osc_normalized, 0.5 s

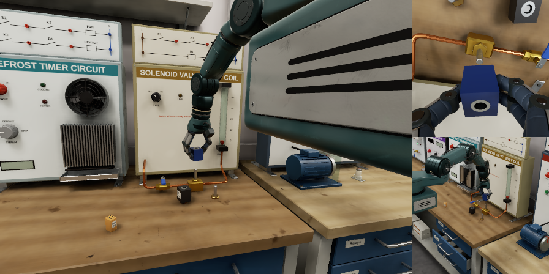R 644 105 136, 22 4 -98, -21 98 -1, 26, tips 0 -21 122, 10 20 123, -10 20 123. Camera -13 267 313, 94 -28 -18, -28 -96 3

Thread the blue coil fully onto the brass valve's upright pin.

[0.001, -0.002, -0.097, 0.013, 0.003, -0.002, 0.78, 0.000, 0.000, 0.000, 0.000, 0.000, 0.000, 0.000, 0.000, 0.000]
